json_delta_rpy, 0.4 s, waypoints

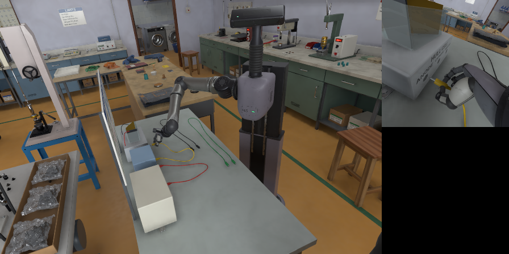R 345 -498 857, 45 -28 -85, -61 -79 -7, 2, tips 15 28 90, 17 47 92, 6 38 53, -8 36 47. Base. Camera 1149 366 1606, -70 -51 -49, -54 84 -10

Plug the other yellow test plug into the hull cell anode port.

{"arm": {"position": {"x": 2.7, "y": -1.7, "z": -3.6}, "rotation": {"roll": 1.8, "pitch": 2.9, "yaw": -0.5}, "grip": 0.00, "thumb": {"thumb_x": 1.5, "thumb_y": 11.9, "thumb_z": -6.0}, "index": {"index_x": 0.5, "index_y": -11.0, "index_z": -6.3}, "middle": {"middle_x": 0.0, "middle_y": 0.0, "middle_z": -0.1}, "ring": {"ring_x": 0.1, "ring_y": -0.7, "ring_z": 0.7}}, "base": {"forward": -0.1, "left": 0.0, "turn_left": 0.0}}
